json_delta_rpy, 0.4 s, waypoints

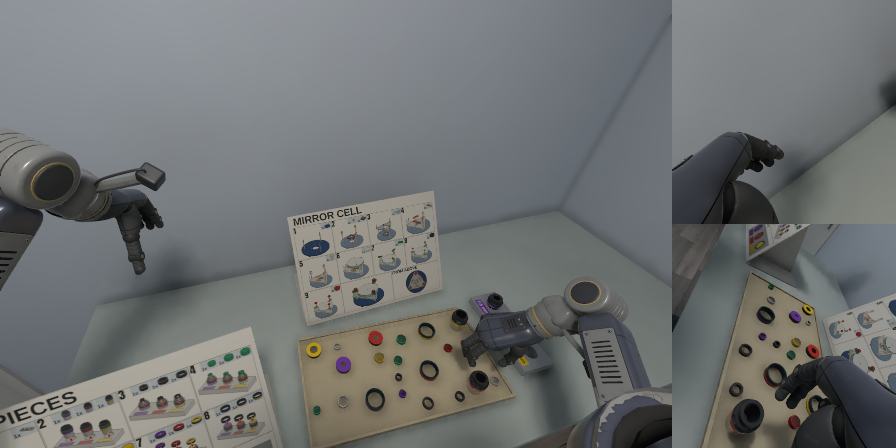R 336 -409 95, 0 0 -100, 38 93 0, 47, tips 15 16 125, 24 78 126, 7 78 125, -10 41 66, -21 39 60. L 567 210 365, 0 0 -100, -100 0 0, 96, tips 15 12 123, 21 -106 124, 4 -106 125, -13 -107 122, -28 -104 102. Base. Camera 116 -21 717, 76 -19 -63, -24 -97 0

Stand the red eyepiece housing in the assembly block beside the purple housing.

{"right": {"position": {"x": -16.2, "y": 17.1, "z": -2.6}, "rotation": {"roll": 0.4, "pitch": 0.2, "yaw": 4.3}, "grip": 0.50, "thumb": {"thumb_x": 0.1, "thumb_y": -0.3, "thumb_z": 0.0}, "index": {"index_x": 0.0, "index_y": 0.2, "index_z": 0.0}, "middle": {"middle_x": 0.0, "middle_y": 0.1, "middle_z": 0.0}, "ring": {"ring_x": 0.0, "ring_y": 0.0, "ring_z": -0.5}, "little": {"little_x": 0.4, "little_y": 0.5, "little_z": -0.4}}, "left": {"position": {"x": 0.2, "y": -0.1, "z": -0.1}, "rotation": {"roll": 0.0, "pitch": -0.1, "yaw": 0.0}}, "base": {"forward": 0.0, "left": 0.1, "turn_left": 0.0}}
